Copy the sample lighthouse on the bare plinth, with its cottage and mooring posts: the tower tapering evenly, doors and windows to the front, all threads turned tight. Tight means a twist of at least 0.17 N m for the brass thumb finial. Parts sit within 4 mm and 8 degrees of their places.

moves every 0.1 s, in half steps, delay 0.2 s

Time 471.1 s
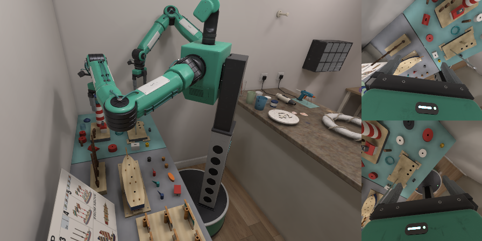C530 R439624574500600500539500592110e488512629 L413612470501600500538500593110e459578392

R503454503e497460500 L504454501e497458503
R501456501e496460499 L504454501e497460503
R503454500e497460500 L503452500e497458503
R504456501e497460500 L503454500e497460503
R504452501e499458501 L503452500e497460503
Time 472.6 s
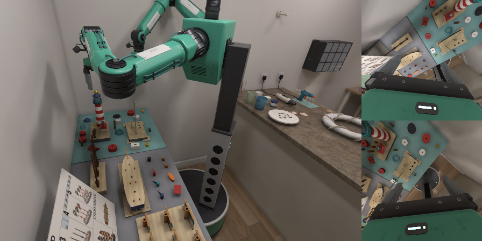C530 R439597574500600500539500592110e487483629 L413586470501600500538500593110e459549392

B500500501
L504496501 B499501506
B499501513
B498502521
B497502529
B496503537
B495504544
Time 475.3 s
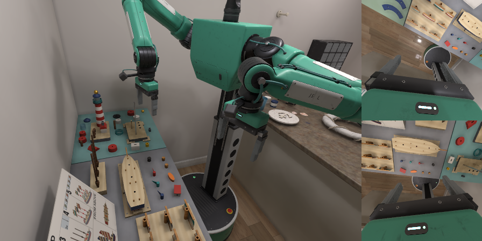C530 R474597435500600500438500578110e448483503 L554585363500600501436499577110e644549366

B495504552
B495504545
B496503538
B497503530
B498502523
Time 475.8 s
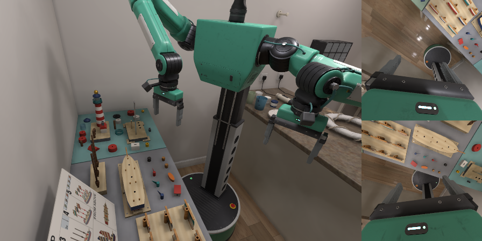C530 R494597418500600500424500565110e457483478 L586585362500600501423499564110e676549384

B498502514
hold
hold
hold
hold
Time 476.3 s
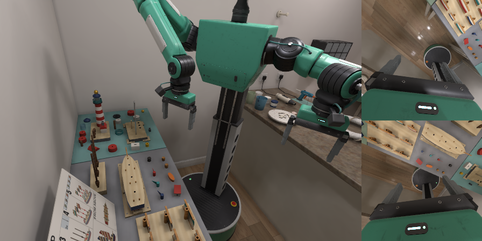C530 R505597412500600500419500558110e462483470 L601585364500600501418499557110e687549392

R507500504500502497500
R517500505500504494500
R528502504500508489500
R537504504501512482500
R547504505500514476500
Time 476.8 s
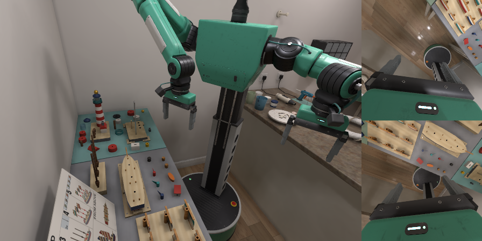C530 R506597412502600500419501559110e461483470 L601585364500600501418500557110e687549392

R558502505500518470500
R568498506501522466500
R578490504504528460500
R581482501505532456500
R583474498506536452500e454572506
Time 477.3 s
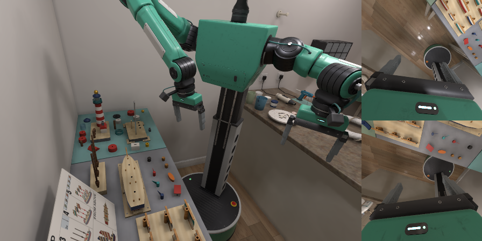C530 R520598412524597499431517570110e456491469 L601585364500600501418500557110e687549392

R582464494511540447500
R576454491515542443500
R567442486519546438500
R557430479521550435500e452598526
R540422471526554434500e452606532
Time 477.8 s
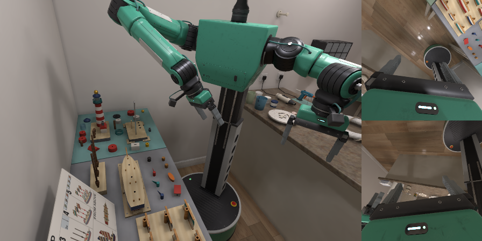C530 R541591411562578493470532590110e445507471 L601585364500600501418500557110e687548392

R518418465531556431500e458604537
R494414459535556426500e461606545 Le497506497
R468418455539558425500e463610552
R441420451542558425500e467610562 Le497498497
R416436453545558422500
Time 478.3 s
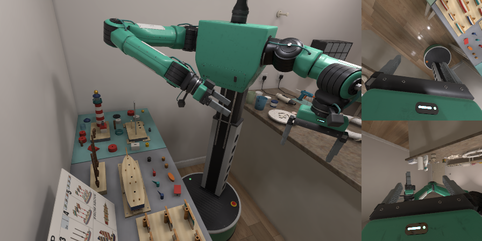C530 R550572402588537470530506595110e434531480 L601586364500600501418499557110e687549392

R391446454548558419500
R368468460552558417500
R347486468552558417500
R334508480552556417500
R324528496549556417500
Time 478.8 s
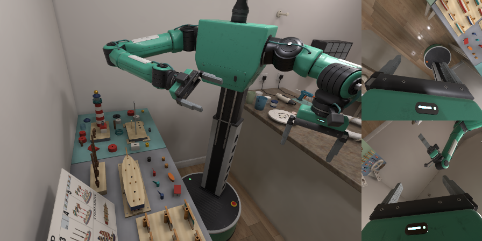C530 R527557389574500432553439558110e426556498 L601585364500600501418499557110e687548392

R319548513549556417500
R317566530549556417500
R324578550546554420500e512550609
R332590568545554422500e516542610
R346596584542554425500e517530605
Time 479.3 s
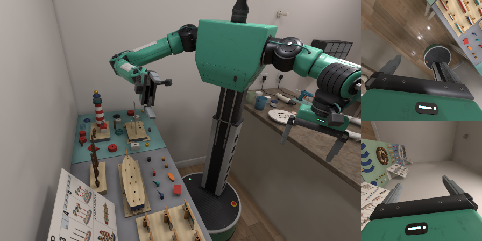C530 R482566388529501404505400501110e425574524 L601585364500600501418499557110e687548392

R360598596541556429500e517516603
R374596610538554432500e518504598
R392590618537552436500e517494594
R409586625536552440500e516486586
R425576626535550445500e515478579
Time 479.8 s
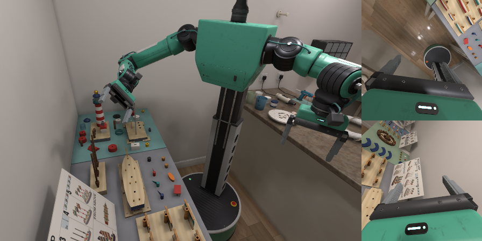C530 R443590410492532406438425480110e429579553 L601585364500600501418500557110e687548392

R440568627533548449500e514472573
R454558624532546453500e513468563
R465548620532546459500e511464556
R475536616531544463500e509462549
R486528607528540466500e507462542
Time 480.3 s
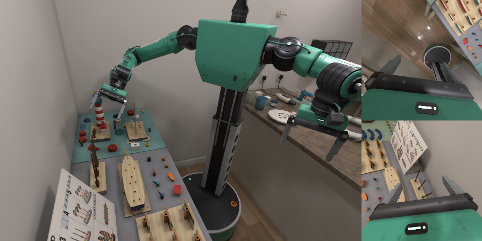C530 R424609442478566428405468499110e432573574 L601585364500600501418500557110e687549392

R493522599528536469500e504462537
R500514592527534473500e503462527
R503508585525530476500e504464525
R507504575522528479500e502466518
R510500566522524482500e501470514
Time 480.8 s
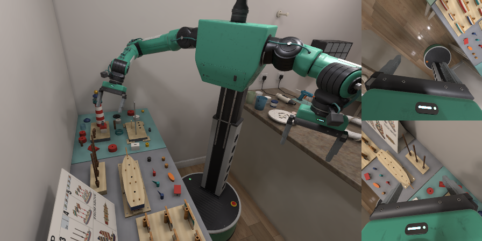C530 R420617468480587456404493529110e434561586 L601585364500600501418500557110e687549392

R509496558519522485500e500474511
R509496549516518488500e500478508
R510496542515516489500e499482504
R510494536514512491500e499486501
R508494529511510494500
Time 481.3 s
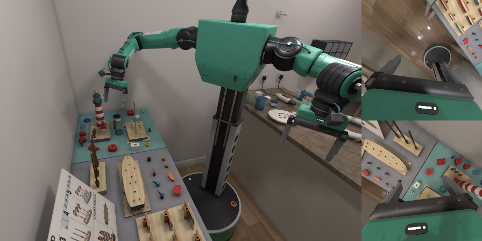C530 R422617484487596475412500548110e434552590 L601585364500600501418500557110e687549392

R508496524508508497500
R506496514506506497500
R505496510
hold
hold
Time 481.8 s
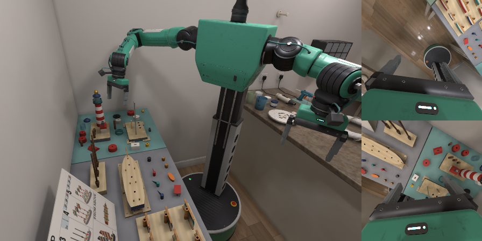C530 R423616490490598485417500555110e434547590 L601585364500600501418500557110e687549392

hold
hold
hold
R503498506
hold
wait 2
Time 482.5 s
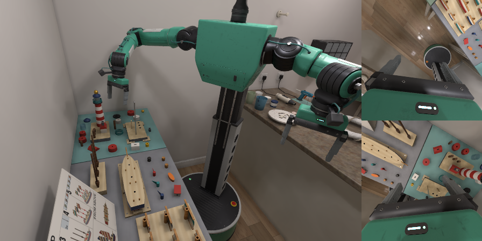C530 R423616491490599486417500556110e433546591 L601585364500600501418500557110e687549392

hold
R501498501e503518503
R503498497496502502500e507530504
R502498491493502502500e509536505
R501498490490504502500e513544507
R498500487487506502500e517552508
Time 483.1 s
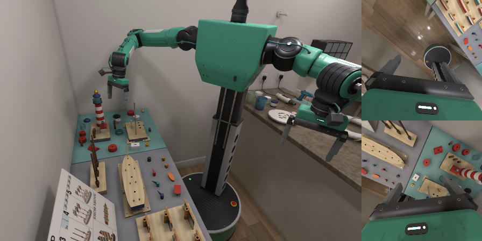C530 R424616490490598484417501556110e434548591 L601585364500600501418500557110e687549392

R498500487485510502500e526566510
R493498490483512504500e534576513
R487498496482516505500e543580515
R480498506482522505500e552582518
R475500521480526506500e565584521
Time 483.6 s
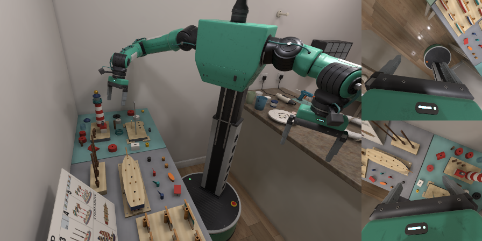C530 R422616486486595473422507562110e440563594 L601585364500600501418500557110e687549392

R469500537482530508500e576584524
R465502555485536508500e586580525
R463506575488540508500e594574524
R463510596490544507500e604566525
R464514616496548507500e610558525
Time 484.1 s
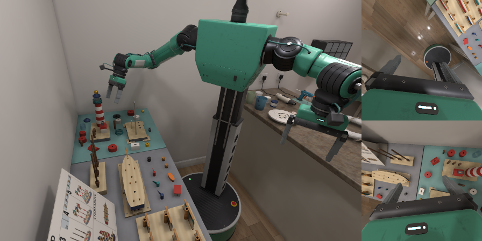C530 R415616495473589464440514579110e458584600 L601585364500600501418500557110e687549392

R470514633499550507500e613548522
R481516645503550508500e614538521
R492516653506548508500e614528518
R502514657509546505500e608520515
R512510652512544505500e601512511
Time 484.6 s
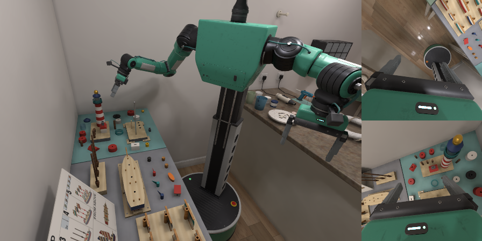C530 R407620527454586477478514597110e487598607 L601585364500600501418500557110e687549392

R520506644512540505500e591506508
R525502629513536504500e581502507
R526500611511530502500
R525498588510524501500
R520498567507518501500
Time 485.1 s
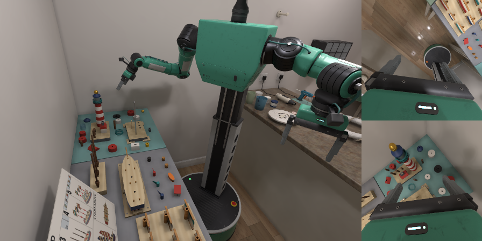C530 R411622564447585503513504599110e513601610 L601585364500600501418500557110e687549392

R512498541504510501500
R505500518
R502500504501502501500
hold
hold
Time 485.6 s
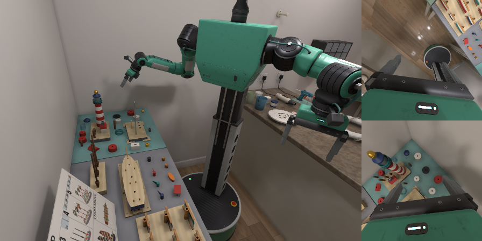C530 R414622576447584512523500597110e522600611 L601585364500600501418500557110e687549392

hold
hold
R500500503
R499500501
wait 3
R502512507500496500500
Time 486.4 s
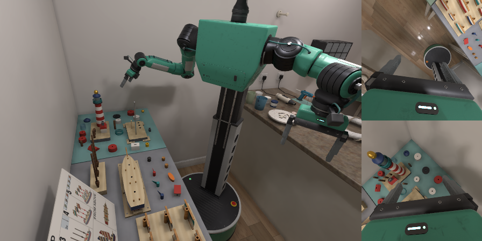C530 R414622576447584513524500597110e522600611 L601585364500600501418500557110e687549392

R502528515500490500495
R503554527500482500500
R504576537500474500493
R505598548500466500500e550486502
R505614554500460500494e544496494
R505622556500458500500e526490502
